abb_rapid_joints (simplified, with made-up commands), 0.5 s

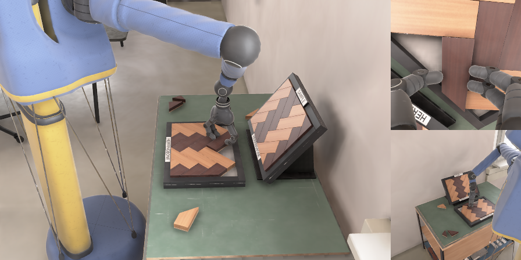R joints 83 71 -122 120 -56 -20 32, 485 -459 67, 0 1 -100, -19 98 1, 45, tips 0 -35 159, 15 33 160, -15 33 160. Torso joints 848. Base. Camera -470 -1571 1094, 49 67 -55, 81 -59 0
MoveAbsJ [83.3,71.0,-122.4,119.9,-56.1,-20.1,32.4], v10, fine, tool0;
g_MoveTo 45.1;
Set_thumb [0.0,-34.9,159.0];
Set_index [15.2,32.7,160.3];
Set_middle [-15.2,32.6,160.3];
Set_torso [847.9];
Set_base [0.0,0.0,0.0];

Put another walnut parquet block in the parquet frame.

MoveAbsJ [82.4,70.7,-122.4,119.2,-55.1,-20.4,31.9], v20, fine, tool0;
g_MoveTo 30.3;
Set_thumb [0.0,-24.0,154.1];
Set_index [15.2,23.7,157.2];
Set_middle [-15.2,24.2,157.5];
